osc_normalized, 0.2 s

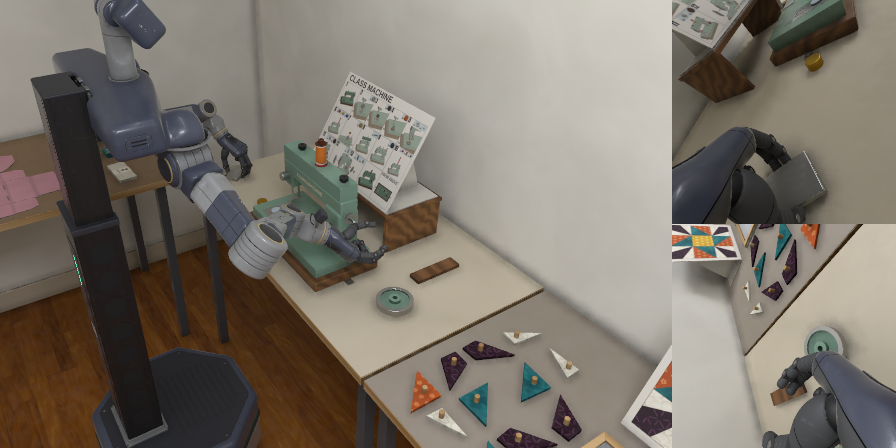R 500 -379 955, 100 1 -1, 0 -71 -71, 50, tips 15 14 124, 23 80 125, 7 80 126, -10 40 66, -21 39 59. L 449 397 795, 0 0 -100, -58 82 0, 46, tips 15 -16 124, 24 -78 125, 6 -78 125, -10 -40 61, -21 -40 56. Base. Camera -303 -1429 1879, 45 70 -56, 84 -54 1

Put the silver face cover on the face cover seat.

[0.000, 0.000, 0.000, 0.000, 0.000, 0.000, -0.05, 0.000, 0.000, 0.000, 0.000, 0.000, 0.000, 0.000, 0.000, 0.000, 0.000, 0.000, 0.000, 0.000, 0.000, 0.000, 0.000, 0.000, 0.000, 0.000, 0.000, 0.000, 0.34, 0.000, 0.000, 0.000, 0.000, 0.000, 0.000, 0.000, 0.000, 0.000, 0.001, 0.001, -0.010, -0.003, -0.001, -0.010, 0.000, 0.000, 0.000]
